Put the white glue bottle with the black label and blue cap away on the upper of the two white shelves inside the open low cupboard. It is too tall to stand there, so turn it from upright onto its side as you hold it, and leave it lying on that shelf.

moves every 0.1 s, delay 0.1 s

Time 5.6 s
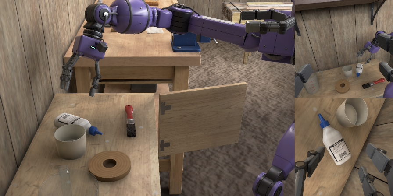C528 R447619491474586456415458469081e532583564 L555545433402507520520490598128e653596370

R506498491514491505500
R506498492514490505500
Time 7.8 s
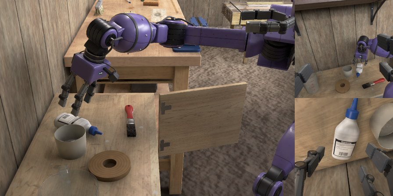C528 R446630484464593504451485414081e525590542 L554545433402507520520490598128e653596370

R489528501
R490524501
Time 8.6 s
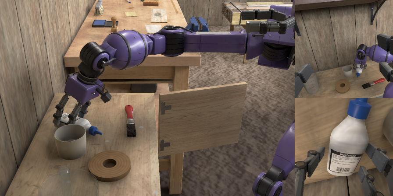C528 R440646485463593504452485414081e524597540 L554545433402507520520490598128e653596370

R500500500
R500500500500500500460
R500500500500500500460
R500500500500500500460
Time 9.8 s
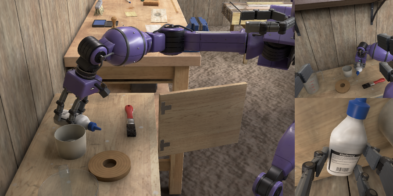C528 R439641485466594501449482416062e524595539 L554545433402507520520490597128e653596370

R498489501486509493500
R498492500486509493500
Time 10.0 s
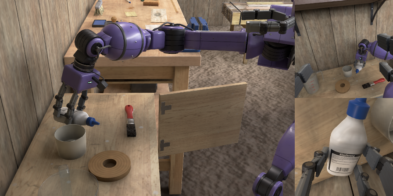C528 R439638485470595493443476421062e524594540 L555545433402507520520490597128e653596370

R499493501486508493500
R498493502486508493500
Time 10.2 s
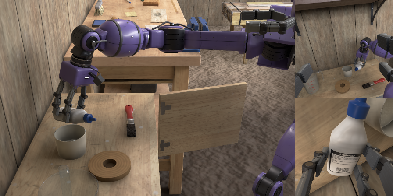C528 R439637485475596485436472428062e524594540 L554545433402507520520490597128e653596370

R498493501486509492500
R498494500486509492500
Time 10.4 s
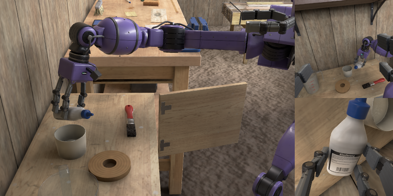C528 R438636486479595476430468436062e524594540 L554545433402507521520490597128e653596370

R497495501487508493500
R497495502487508493500
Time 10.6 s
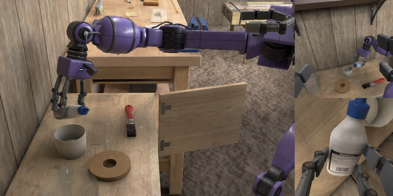C528 R438634486483593467424466444062e524594540 L554545432402507520520490597128e653596370

R498495501486509493500
R497496501486509493500
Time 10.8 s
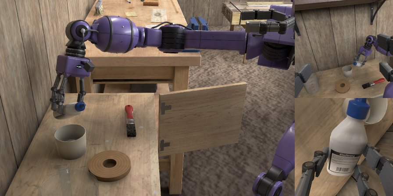C528 R437634486485590458419465453062e524594540 L554545433402507521520490597128e653596370

R497497502486508493500
R497498501486508492500
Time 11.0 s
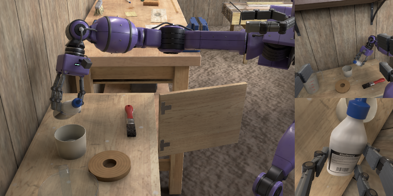C528 R436633486487585450414465462062e524595540 L554545433402507521520490597128e653596370

R497498501486509492500
R497498501486509493500
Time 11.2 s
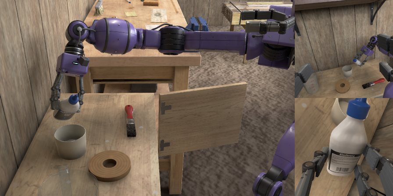C528 R436633486489580441410467472062e524596540 L554545433402507521520490597128e653596370

R497498502486508493500
R497498502486508493500
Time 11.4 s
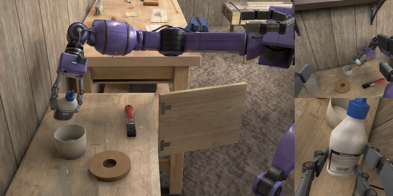C528 R435632487488574434407469482062e525597541 L554545433402507521520490597128e653596370

R497500501486509492500
R497501501486509492500
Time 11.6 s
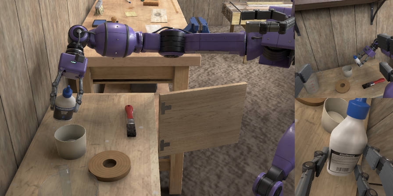C528 R434632487488567427404473491062e525599542 L554545433402507521520490597128e653596370

R498500501486508493500
R498500501487508493500
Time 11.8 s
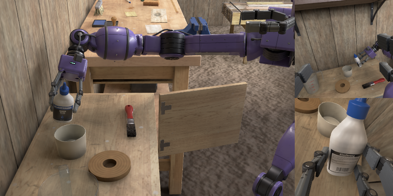C528 R434633487487560421402478500062e525602544 L554545433402507521520490597128e653596370

R498501501486508493500
R498502501486508493500
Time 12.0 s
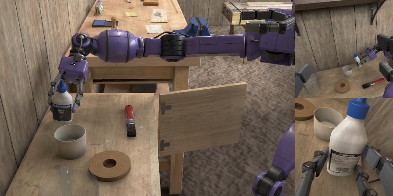C528 R433633487485552416402484508062e526605546 L554545433402507521520490597128e653596370

R498502501487508493500
R498502501488507494500
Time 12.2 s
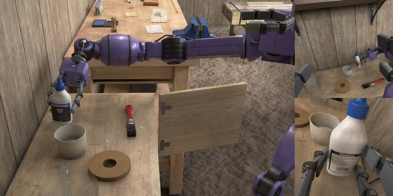C528 R433633488482544412402491516062e528608549 L554545433402507521520490597128e653596370

R499505501491505495500
R499507500494504496500
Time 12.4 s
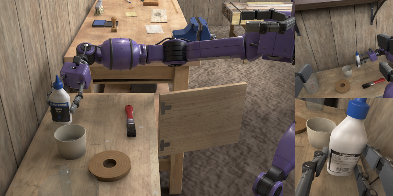C528 R432634488479537410402497521062e529612551 L554545433402507521520490597128e653596370

R499504500
R500502500499501500500
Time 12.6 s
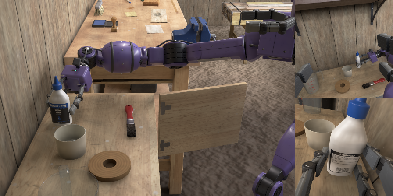C528 R432636488478535409403500524062e530614552 L554545433402507521520490597128e653596370

hold
R501499500
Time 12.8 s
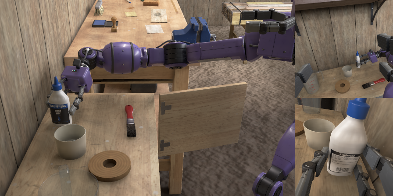C528 R432636488477534409403500524062e530615552 L554545433402507520520490597128e653596370

hold
hold
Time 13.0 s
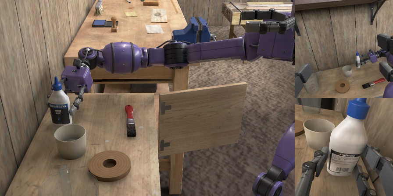C528 R432636488477534409403500524062e530615552 L554545433402507520520490597128e653596370

R500505501498500500500
R500511501
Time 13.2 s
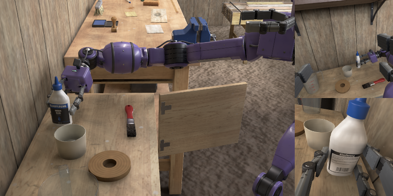C528 R432636488477534409403500524062e530615553 L554545433402507520520490597128e653596370

R500512500
R500507500
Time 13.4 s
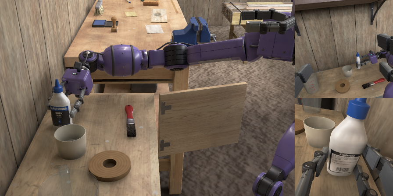C528 R432639488477533408403500524062e530616552 L554545433402507520520490597128e653596370

R501503500
hold
